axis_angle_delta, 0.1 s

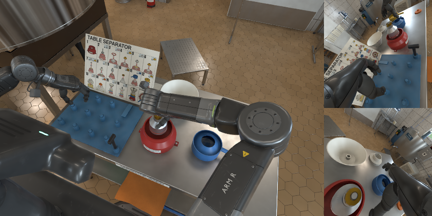R 478 -78 176, 1 -1 -100, 79 -61 1, 96, tips 15 -36 106, 21 130 107, 4 130 108, -12 131 104, -30 124 84. L 398 333 195, 1 0 -100, -71 70 0, 42, tips 15 -18 125, 23 -75 126, 6 -75 125, -10 -40 66, -22 -39 59. Base. Camera 62 -188 810, 56 23 -79, 39 -92 1

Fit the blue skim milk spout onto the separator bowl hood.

right position: 0.1 -1.5 -0.8; rotation: 0.00 -0.03 1.00 9.4; thumb: 0.0 0.0 0.0; index: 0.0 0.0 0.1; middle: 0.0 0.0 0.0; ring: 0.0 0.0 0.0; little: 0.0 0.0 -0.1
left position: 0.0 0.0 -0.1; rotation: 0.89 -0.43 -0.15 0.1; thumb: 0.0 0.0 -0.1; index: 0.0 0.0 0.0; middle: 0.0 0.0 0.0; ring: 0.0 0.0 0.0; little: 0.1 0.0 -0.1
base: 0.0 0.0 0.0
